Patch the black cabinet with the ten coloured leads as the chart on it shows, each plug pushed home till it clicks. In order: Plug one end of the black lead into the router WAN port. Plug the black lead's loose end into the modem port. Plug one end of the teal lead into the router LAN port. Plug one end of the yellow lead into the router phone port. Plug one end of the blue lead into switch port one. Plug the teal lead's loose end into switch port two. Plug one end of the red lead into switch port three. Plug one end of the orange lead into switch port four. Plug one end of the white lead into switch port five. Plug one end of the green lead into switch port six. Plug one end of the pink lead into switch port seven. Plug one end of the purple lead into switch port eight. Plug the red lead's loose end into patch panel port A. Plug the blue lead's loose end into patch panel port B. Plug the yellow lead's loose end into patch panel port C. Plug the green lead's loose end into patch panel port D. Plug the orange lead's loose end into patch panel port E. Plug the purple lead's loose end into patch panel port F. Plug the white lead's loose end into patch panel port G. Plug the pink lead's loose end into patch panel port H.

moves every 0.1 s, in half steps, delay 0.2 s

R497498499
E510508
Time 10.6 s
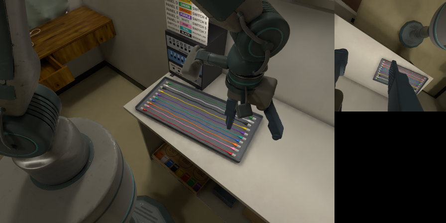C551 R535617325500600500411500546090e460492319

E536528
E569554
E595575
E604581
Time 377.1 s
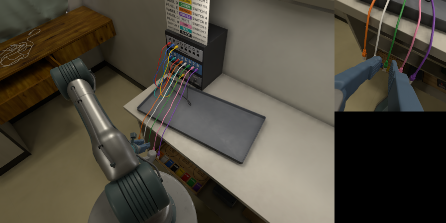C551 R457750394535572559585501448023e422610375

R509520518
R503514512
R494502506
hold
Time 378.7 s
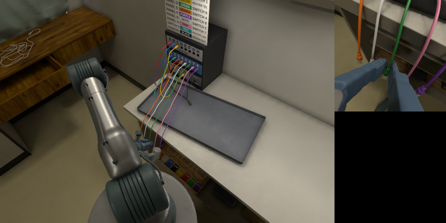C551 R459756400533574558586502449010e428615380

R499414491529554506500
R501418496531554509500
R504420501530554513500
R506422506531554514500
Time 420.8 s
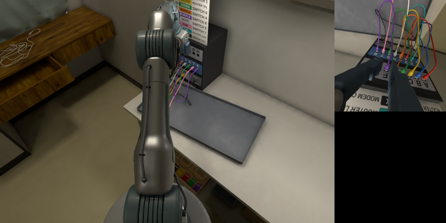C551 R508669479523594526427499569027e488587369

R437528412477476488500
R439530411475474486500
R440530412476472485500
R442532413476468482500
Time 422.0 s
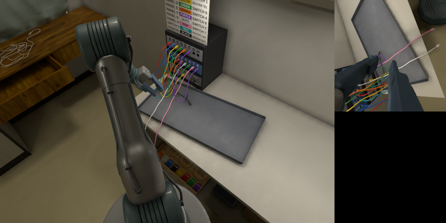C551 R472690428552585509416553489030e461570354

R463528439478450475500
R466530444479450477500
R469530446478448478500
R470530450478448479500
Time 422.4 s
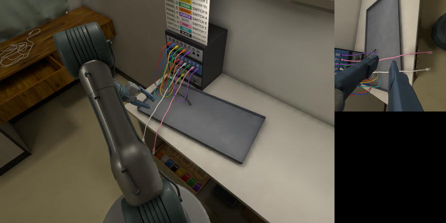C551 R464697415562576518438562452030e450571351

R471532455479448479500
R473534459479450478500
R474534462479450479500
R475534466477448479500
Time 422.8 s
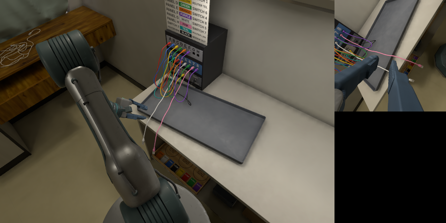C551 R458704405565569531473559424030e440573348

R480536470478448478500
R483540477478448479500
R484544484478448482500
R488546488478448482500
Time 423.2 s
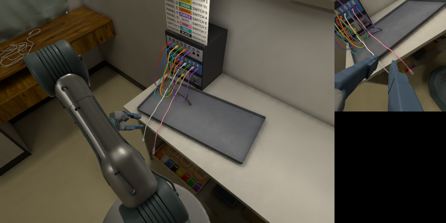C551 R453712399561565545514547413030e432578346

R489552491477448481500
R489558491475450482500
R491566494475450484500
R491570495473448486500
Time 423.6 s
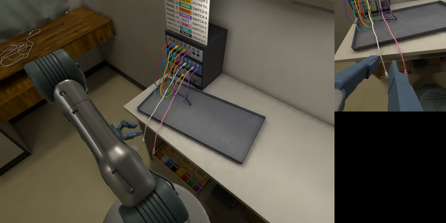C551 R450723397551566555552527419030e427585348

R491574495473448487500
R494570495476452489500
R497544497485470492500
R499514498494488499500
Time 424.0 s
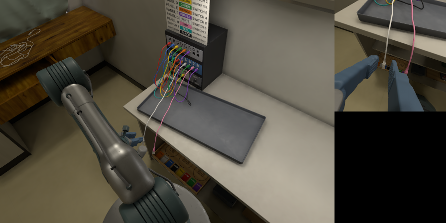C551 R448739396537572558581506442030e426595354

R499498498
hold
R501498497500500500500
hold
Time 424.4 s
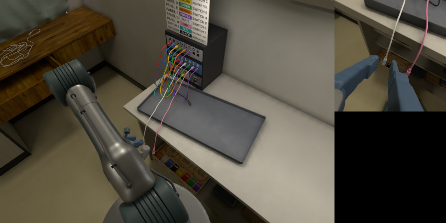C551 R448743396533574558586501450030e427599357

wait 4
R500496500
hold
hold
hold
R507514515501500502497
R513528529502502503500
R516534535
R514530529
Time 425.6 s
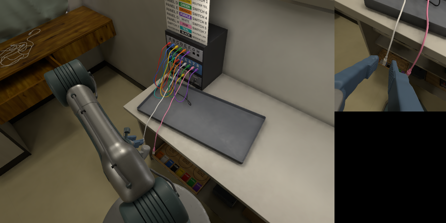C551 R448744397532574558586502450030e428600358

R511526521501500502500
R509520518
R510520515
R507518515
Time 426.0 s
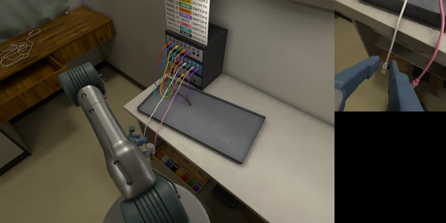C551 R451752404532575558586503449027e432608363

R501510509
R493500507
hold
hold
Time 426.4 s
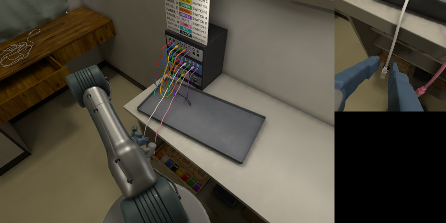C551 R453756407532575559586504449027e433612365

hold
R499496498500500500473
hold
hold
R501498497
